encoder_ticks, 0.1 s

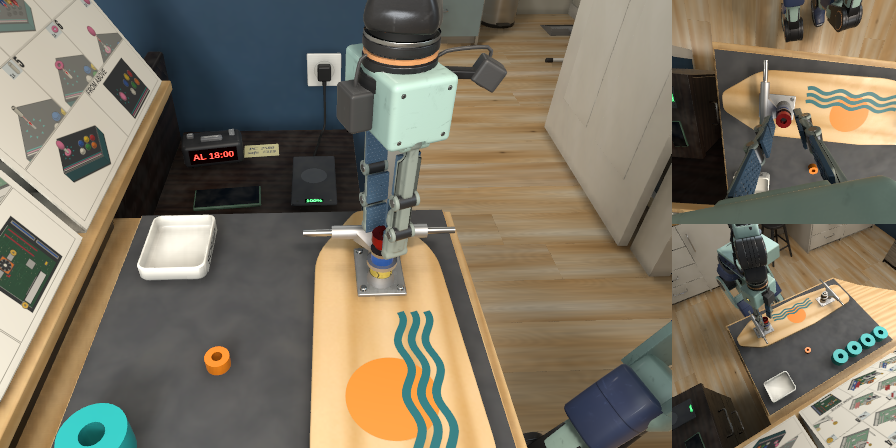R joints 35 17 3 106 -1 57 145, 415 -238 108, 1 0 -100, -7 100 0, 35. Torso joints 274. Base. Camera 603 149 466, -25 -73 -64, -95 32 0
2444,2242,2086,3249,2039,2699,3695,35,274,0,0,2048

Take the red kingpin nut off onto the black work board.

2431,2242,2070,3247,2044,2702,3917,18,273,0,0,2048
